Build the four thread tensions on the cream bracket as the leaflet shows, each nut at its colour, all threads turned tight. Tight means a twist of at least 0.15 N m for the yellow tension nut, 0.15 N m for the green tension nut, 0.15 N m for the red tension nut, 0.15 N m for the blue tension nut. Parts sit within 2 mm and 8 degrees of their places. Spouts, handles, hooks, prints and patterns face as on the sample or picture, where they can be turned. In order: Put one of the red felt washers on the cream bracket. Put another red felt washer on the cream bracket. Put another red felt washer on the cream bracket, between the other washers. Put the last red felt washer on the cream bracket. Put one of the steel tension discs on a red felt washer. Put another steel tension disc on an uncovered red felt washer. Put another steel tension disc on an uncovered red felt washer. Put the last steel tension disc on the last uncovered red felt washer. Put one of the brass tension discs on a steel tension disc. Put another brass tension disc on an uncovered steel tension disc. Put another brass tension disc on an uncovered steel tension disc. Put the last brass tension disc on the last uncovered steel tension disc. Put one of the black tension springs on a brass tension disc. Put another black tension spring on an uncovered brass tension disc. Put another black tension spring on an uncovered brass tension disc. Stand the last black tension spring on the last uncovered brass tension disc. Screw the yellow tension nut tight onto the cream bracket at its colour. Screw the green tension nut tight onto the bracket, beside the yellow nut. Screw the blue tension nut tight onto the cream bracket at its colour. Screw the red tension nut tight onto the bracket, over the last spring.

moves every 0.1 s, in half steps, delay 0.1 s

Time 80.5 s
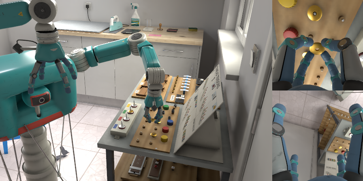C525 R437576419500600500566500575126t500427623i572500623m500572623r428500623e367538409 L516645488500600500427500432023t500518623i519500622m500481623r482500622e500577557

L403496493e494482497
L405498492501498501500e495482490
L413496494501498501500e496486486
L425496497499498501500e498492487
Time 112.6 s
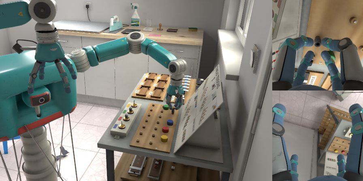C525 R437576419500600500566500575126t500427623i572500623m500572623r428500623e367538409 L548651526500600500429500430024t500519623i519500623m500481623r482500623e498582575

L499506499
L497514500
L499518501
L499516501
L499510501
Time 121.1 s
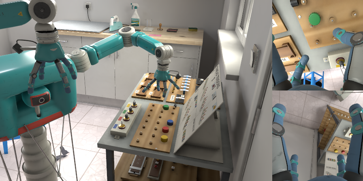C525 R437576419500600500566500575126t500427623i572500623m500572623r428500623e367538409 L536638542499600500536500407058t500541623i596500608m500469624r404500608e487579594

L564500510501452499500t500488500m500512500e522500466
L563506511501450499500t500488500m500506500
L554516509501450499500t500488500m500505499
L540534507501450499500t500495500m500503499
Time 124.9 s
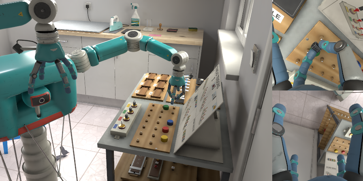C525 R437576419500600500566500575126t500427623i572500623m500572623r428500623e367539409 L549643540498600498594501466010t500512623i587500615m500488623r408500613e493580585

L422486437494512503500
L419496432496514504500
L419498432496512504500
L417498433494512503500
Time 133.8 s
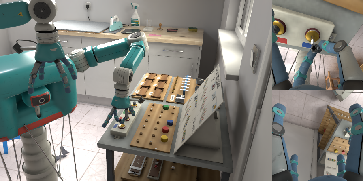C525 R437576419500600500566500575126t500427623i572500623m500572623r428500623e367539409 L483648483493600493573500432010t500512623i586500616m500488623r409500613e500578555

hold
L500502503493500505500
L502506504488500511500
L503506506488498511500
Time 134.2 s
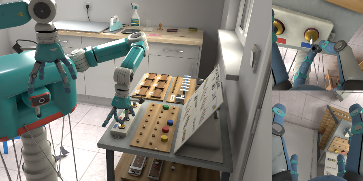C525 R437576419500600500566500575126t500427623i572500623m500572623r428500623e367539409 L483648483491599490573500431010t500512623i586500616m500488623r409500613e501579558

L503504506489498509500
L502502504495500506500
hold
hold
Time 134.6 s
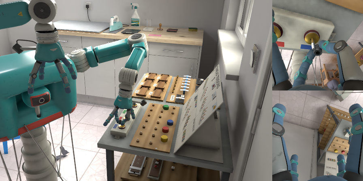C525 R437576419500600500566500575126t500427623i572500623m500572623r428500623e367539409 L483650484485598484573500432010t500512623i586500616m500488623r409500613e501580562

hold
L497496500
L496490499
L496480499
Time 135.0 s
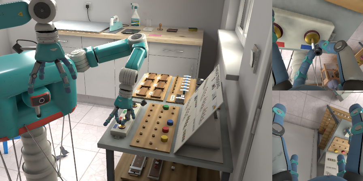C525 R437576419500600500566500575126t500427623i572500623m500572623r428500623e367539409 L483649484485598484573500432010t500512623i586500616m500488623r409500613e500580562

L499472501501500499500e496484499
L502474504508500491500e495476487
L506480505516500485500
L506488508520500481500
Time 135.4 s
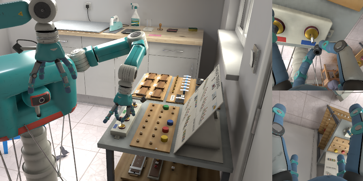C525 R437576419500600500566500575126t500427623i572500623m500572623r428500623e367538409 L483645484489599488573500432010t500512623i586500616m500488623r409500613e500576559

L506494508520500481500
L503498506514500488500
hold
L499498501
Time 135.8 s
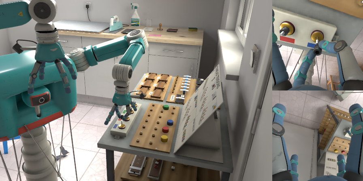C525 R437576419500600500566500575126t500427623i572500623m500572623r428500623e367538409 L485644486500600500573500432010t500512623i586500616m500488623r409500613e499574554

hold
hold
hold
L497500500504502496500
L497502500508502488500
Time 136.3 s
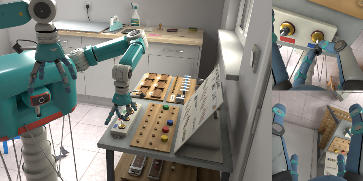C525 R437576419500600500566500575126t500427623i572500623m500572623r428500623e367538409 L485644486501600502573500432010t500512623i586500616m500488623r409500613e499574553

L497504500511500485500
L496508502509500487500
L497512503505500491500
L499514501
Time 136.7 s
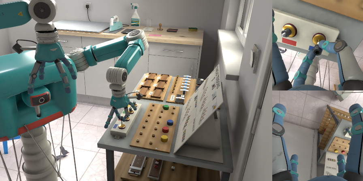C525 R437576419500600500566500575126t500427623i572500623m500572623r428500623e367538409 L485647486510599508573498431010t500512623i586500616m500488623r409500613e499574548

L499516501
L499516501
L499518501
L499516501
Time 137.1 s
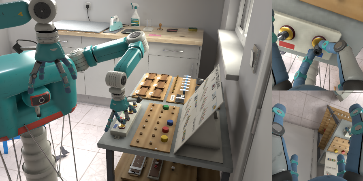C525 R437576419500600500566500575126t500427623i572500623m500572623r428500623e367538409 L485651486511599508573498431010t500512623i586500616m500488623r409500613e500576547

L499510501
hold
hold
hold
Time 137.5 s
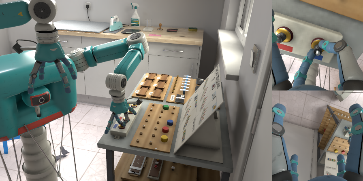C525 R437576419500600500566500575126t500427623i572500623m500572623r428500623e367538409 L485652486510599508573498431010t500512623i586500616m500488623r409500613e500576547

Lt500498499m500503498
Lt500499500m500501500
Lt500501500m500499500
L500496500t500502500m500498500
L500490500t500503500m500496500
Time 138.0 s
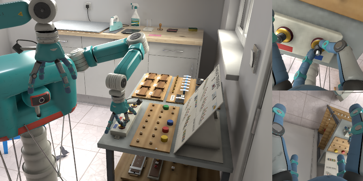C525 R437576419500600500566500575126t500427623i572500623m500572623r428500623e367538409 L485652486510599508573498431012t500513624i586500616m500488623r409500613e500576547

L497484500t500504500m500495500
L499478501t500512500i505500497m500488500r498500498
L499472501i507500495m500488500r497500497
L500456500i508500494r496500497
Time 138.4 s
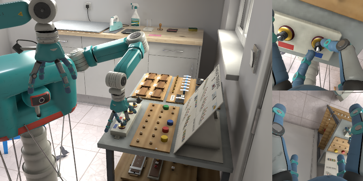C525 R437576419500600500566500575126t500427623i572500623m500572623r428500623e367538409 L485649486511599508573498431027t500521624i588500614m500481623r409500613e500575548

L500444500r494500495
L499450501i504500497r495500496
L499466501e492480503
L500482500
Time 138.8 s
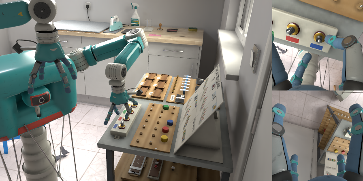C525 R437576419500600500566500575126t500427623i572500623m500572623r428500623e367538409 L485639486510599508573498431039t500526623i595500609m500473623r405500609e498570549

hold
hold
hold
Lt500503501i499500501m500498502r501500501
Lt500514503i494500505m500487504r506500505
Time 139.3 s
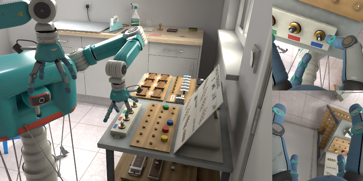C525 R437576419500600500566500575126t500427623i572500623m500572623r428500623e367538409 L485638486510599508573498432040t500527624i596500609m500473623r404500609e498569549

Lt500528504i486500510m500471504r515500510
Lt500539500i480500513m500461500r520500513
Lt500531497i482500510m500465496r518500510
Lt500520496
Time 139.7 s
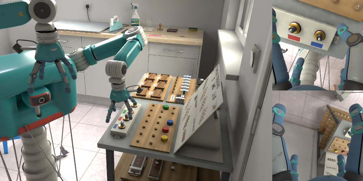C525 R437576419500600500566500575126t500427623i572500623m500572623r428500623e367538409 L485638486510599508573498431112t500563626i579500621m500438626r421500621e498570549

Lt500510497
hold
hold
L510498498499500501500t500489500i491500500m500509500r509500500
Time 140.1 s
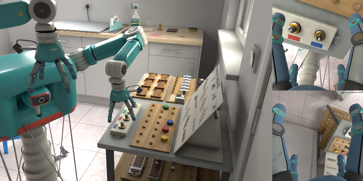C525 R437576419500600500566500575126t500427623i572500623m500572623r428500623e367538409 L485638486510599508573498431126t500573623i573500623m500428623r427500623e498570549

L524498492t500487500i487500500m500512500r512500500
L542500487497500503500i488500500m500512500r511500500
L556502480497500503500t500492500i489500500m500511500r511500500
L564504477497500503500t500494500i488500500m500511500r511500500
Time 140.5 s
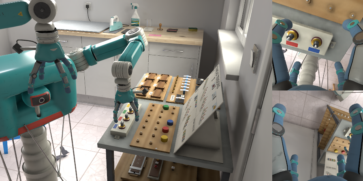C525 R437576419500600500566500575126t500427623i572500623m500572623r428500623e367538409 L493639483508599506573498432105t500560623i560500623m500441623r440500623e499572549

L568504475497500503500t500495500i488500500m500512500r511500500
L570504474496500504500t500495500i488500500m500511500r511500500
L570504474t500494500i488500500m500512500r511500500
L570504474497500503500t500493500i488500500m500512500r511500500
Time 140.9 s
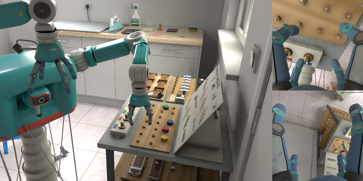C525 R437576419500600500566500575126t500427623i572500623m500572623r428500623e367538409 L509640477505600505573500432085t500553624i546500623m500454623r453500623e500576545

L570502477497500503500t500492500i488500500m500512500r512500500
L567502477496500502500t500491500i488500500m500512500r512500500
L564502477496500502500t500491500i488500500m500512500r512500500
L553502480496500502500t500489500i495500500m500506500r508500500
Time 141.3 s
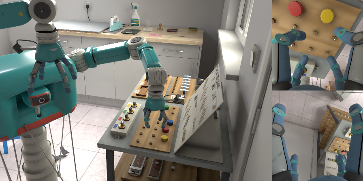C525 R437576419500600500566500575126t500427623i572500623m500572623r428500623e367538409 L524641471502600503573500432061t500543624i532500623m500468623r466500624e500581538

L543502485497500503500t500488500i495500500m500505500r506500500
L532500489497500503500t500487500i497500500m500503500r504500500
L519500493t500497499i494500499m500507499r506500499
L510498498497500500500t500498498i493500498m500507498r508500498
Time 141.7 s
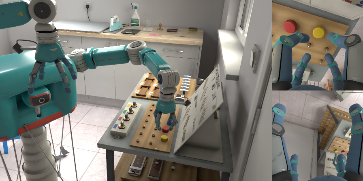C525 R437576419500600500566500575126t500427623i572500623m500572623r428500623e367538409 L531642469500600501573501432043t500530624i527500623m500473623r472500623e500584533

Lt500497500i499500500m500500499r501500500
Lt500496500m500497500
Li503500501
Lm500498501
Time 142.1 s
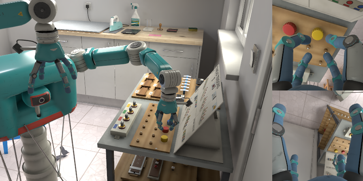C525 R437576419500600500566500575126t500427623i572500623m500572623r428500623e367538409 L532642468500600500573500431040t500527623i526500623m500473623r474500623e500584533

Lr499500500
hold
L497494500
hold
L499496501
hold
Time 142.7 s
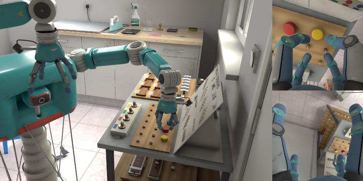C525 R437576419500600500566500575126t500427623i572500623m500572623r428500623e367538409 L532642468500600500573500431040t500527623i526500623m500473623r473500623e500584533

hold
L499510501
L499524501
L497534500
L497536500e501512499
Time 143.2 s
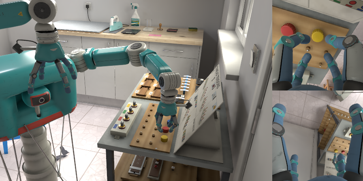C525 R437576419500600500566500575126t500427623i572500623m500572623r428500623e367538409 L532647468500600500573500432040t500527623i526500623m500473623r473500623e501586533

L499530501e503512494
L499518501500500500500e501508496
L499508501
L499500501
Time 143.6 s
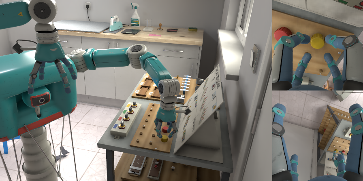C525 R437576419500600500567500575126t500427623i572500623m500572623r428500623e367539409 L532652468500600500573500431040t500527623i526500623m500473623r473500623e501588533

hold
hold
L499508501
L499518501
L499520501
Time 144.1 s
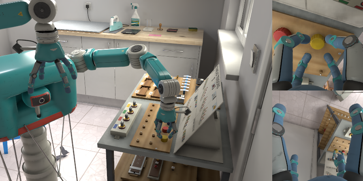C525 R437576419500600500566500575126t500427623i572500623m500572623r428500623e367539409 L532654468500600500573500431040t500527623i526500623m500473623r473500623e501589533

L499516501
L499508501
hold
hold
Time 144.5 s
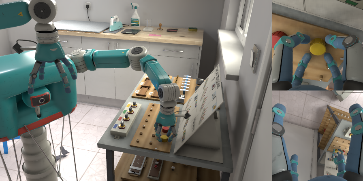C525 R437576419500600500566500575126t500427623i572500623m500572623r428500623e367539409 L532657469500600500573500431040t500527623i526500623m500473623r473500623e501590533

Lt500496500i496500500m500504500r505500500
Li495500500m500505500
Lt500495500m500505500r505500500
Lt500495500i495500500m500505500r506500500
Lt500496500i495500500m500505500r505500500
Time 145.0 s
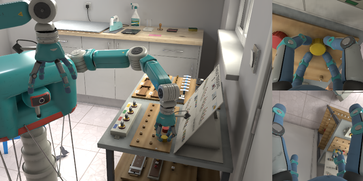C525 R437576419500600500566500575126t500427623i572500623m500572623r428500623e367539409 L532657469500600500573500431030t500522623i522500623m500478623r479500623e501590533

Li498500500m500503500r502500500
L500486500t500497499i495500498m500506498r506500498
L500472500500498500500t500494497i490500495m500510495r511500495
L499458501500486500500
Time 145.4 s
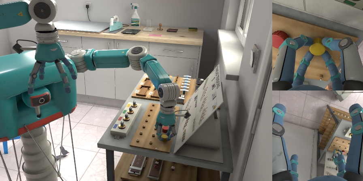C525 R437576419500600500566500575126t500427623i572500623m500572623r428500623e367539409 L532655468500600500573500432025t500520623i519500623m500481623r481500623e501589533

L496446504500472500500i491500496
L490428518500466500500m500508497r509500496
L482418535500466500500
L469438564500464500500
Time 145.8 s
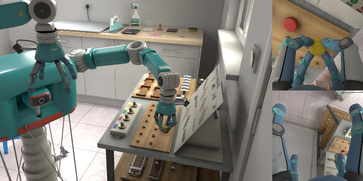C525 R437576419500600500566500575126t500427623i572500623m500572623r428500623e367539409 L530640472500600500587500451024t500519622i519500622m500481623r481500623e500581538

L457468586501464501500
L452486594501466501500
L451494596501466501500
L450496597501466501500e479482600
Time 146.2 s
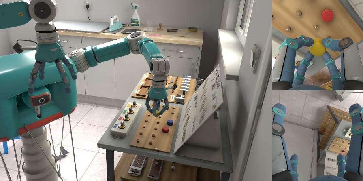C525 R437576419500600500566500575126t500427623i572500623m500572623r428500623e367539409 L520637492500600500597500475024t500519622i519500622m500481623r481500623e499576560

L451496596500466500500
L451496596500464500500
L451498596501464501500
L451496596501466501500
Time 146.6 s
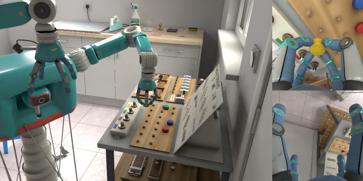C525 R437576419500600500566500575126t500427623i572500623m500572623r428500623e367539409 L510637513500600499600500502024t500519622i519500622m500481623r481500623e492574582

L451496593501466501500
L455496586501466501500
L460496577501466501500
L472496558503466500500
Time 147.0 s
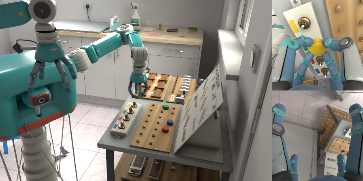C525 R437576419500600500566500575126t500427623i572500623m500572623r428500623e367539409 L500636532499600500596501528024t500519622i519500622m500481623r481500623e481576601

L481498539501468499500
L490498518500480500500
hold
L500498500
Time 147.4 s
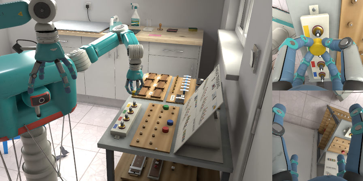C525 R437576419500600500566500575126t500427623i572500623m500572623r428500623e367539409 L497636537500600500590500543024t500519622i519500622m500481623r481500623e476577606

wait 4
L499498501
Li492501497r509501496
Li492501497r509501496
Li492501497r509501496
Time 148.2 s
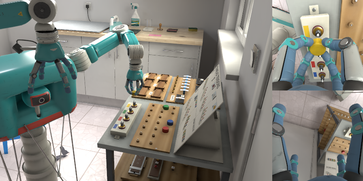C525 R437576419500600500566500575126t500427623i572500623m500572623r428500623e367538409 L498636537500600500591500542024t500519622i519500623m500481623r481500623e477577605

Li492501497r509501496
L500508500i492501497r509501496
L500526500i492501497r509501496
L497534500i492501497r509501496
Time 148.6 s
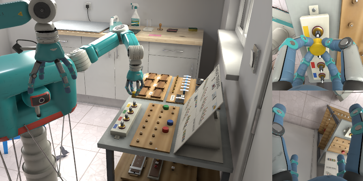C525 R437576419500600500566500575126t500427623i572500623m500572623r428500623e367538409 L498639537500600500591500543024t500519622i519500623m500481623r482500623e477577605

L497528500i491501497r509501496
L499520501i491501497r509501496
L500514500i491501497r509501496
L499510501i491502496r509502496
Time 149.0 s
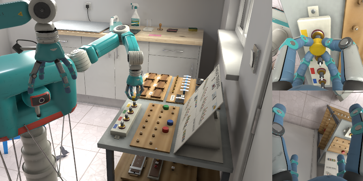C525 R437576419500600500566500575126t500427623i572500623m500572623r428500623e367538409 L498645537500600500591500542024t500519622i519500623m500481623r482500623e478578605

L499508501i491502496r509502496
L499504501i491502496r509502496
Li492502496r509502496
Li492502496r509502496
Li492502496r509502496
Li491502497r509502496
L500498500500522500500i491502497r509502496
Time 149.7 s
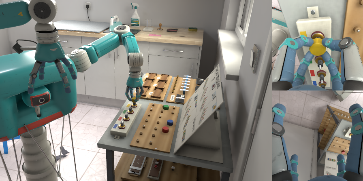C525 R437576419500600500566500575126t500427623i572500623m500572623r428500623e367538409 L498646537500600500591500542024t500519622i519500622m500481623r482500623e478578605

L500498500499564501500i491502497m500507497r509502496
L499498501497594500500i491502496r509502496
L499498501499602499500i491502496r509502496
L499498499499604499500i491502496r509502496
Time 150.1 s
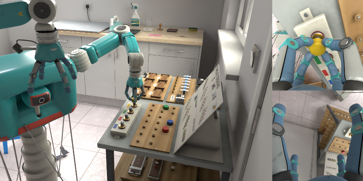C525 R437576419500600500566500575126t500427623i572500623m500572623r428500623e367539409 L498646537500600500600500493024t500519622i519500623m500481623r482500623e478578605

L499498499499604501500i491502496r509502496
L500498500499604501500i491502496r509502496
L500498500499604499500i491502496r509502496
L500498500499604499500i491502496r509502496
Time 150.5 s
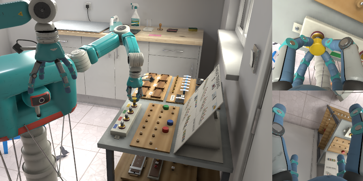C525 R437576419500600500566500575126t500427623i572500623m500572623r428500623e367538409 L498646537499600500566501425024t500519622i519500623m500481623r482500623e478578604

L500498500497604500500i491502496r509502496
L499498499497604500500i491502496r509502496
L499498499497604500500t500495498i491502497r509502496
L499498499499604501500i491502497r509502496
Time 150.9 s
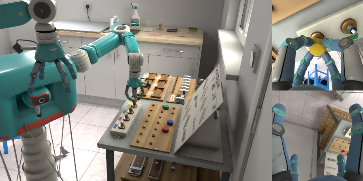C525 R437576419500600500566500575126t500427623i572500623m500572623r428500623e367538409 L498646537500600500493500400024t500519622i519500622m500481623r481500623e478578605

L499498499500604500500i491502496m500508496r509502496
L499498499499604499500i491502496r509502496
L499498499497604500500i492502496r509502496
L499498499499604501500i492502497m500508497r510502496
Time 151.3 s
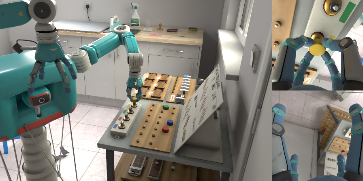C525 R437576419500600500566500575126t500427623i572500623m500572623r428500623e367539409 L498646537500600500425500434024t500519622i519500622m500481622r481500623e478578604

L499498499499604501500i492502497r510502496
L499496499497604500500i492502497r510502496
L499496499497604500500i492502497r509502496
L499498499497604500500i492502497r510502496
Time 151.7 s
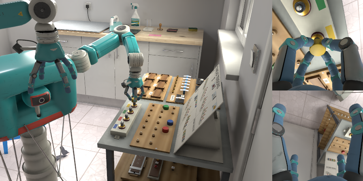C525 R437576419500600500566500575126t500427623i572500623m500572623r428500623e367539409 L498646537500600500400500506024t500519622i519500623m500481622r481500623e478578605

L499498499500604500500i492502497r510502496
L499496499500604500500i492502497r510502496
L499498499499604501500i492502497r510502496
L497498500497580500500i492502497r510502496
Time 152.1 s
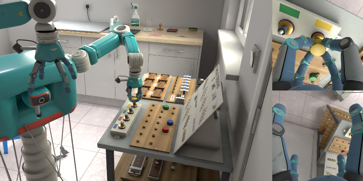C525 R437576419500600500566500575126t500427623i572500623m500572623r428500623e367538409 L498646537500600501433499575024t500519622i519500623m500481622r481500623e478578604

L497496500499538499500i492502497r510502496
L499498499500510500500i492502497r510502496
L499498499i492502496r510502496
Li492502496m500507497r510502496
